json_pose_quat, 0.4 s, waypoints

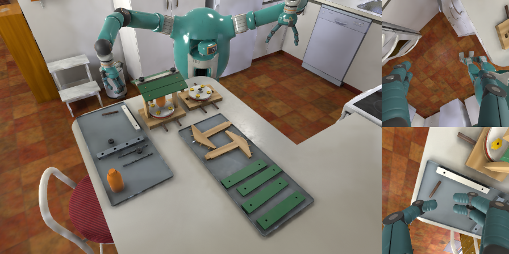R 551 -472 158, -1 -1 -100, 56 83 -1, 27, tips 0 -23 129, 12 21 131, -12 21 131. L 343 399 317, 0 0 -100, -18 -98 0, 126, tips 0 75 146, 12 -74 147, -12 -74 147. Base. Camera 1575 -104 874, -72 1 -69, 2 100 0
{"right": {"position": [0.551, -0.472, 0.158], "rotation": [0.001, -0.293, -0.956, 0.005], "gripper": 0.027, "thumb": [0.000, -0.023, 0.129], "index": [0.012, 0.021, 0.131], "middle": [-0.012, 0.021, 0.131]}, "left": {"position": [0.343, 0.399, 0.317], "rotation": [0.001, -0.996, 0.088, -0.002], "gripper": 0.126, "thumb": [0.000, 0.075, 0.146], "index": [0.012, -0.074, 0.147], "middle": [-0.012, -0.074, 0.147]}, "base": [0.000, 0.000, 0.000]}

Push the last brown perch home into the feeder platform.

{"right": {"position": [0.555, -0.516, 0.058], "rotation": [0.001, -0.563, -0.826, 0.004], "index": [0.012, 0.021, 0.130]}, "left": {"middle": [-0.012, -0.073, 0.146]}}
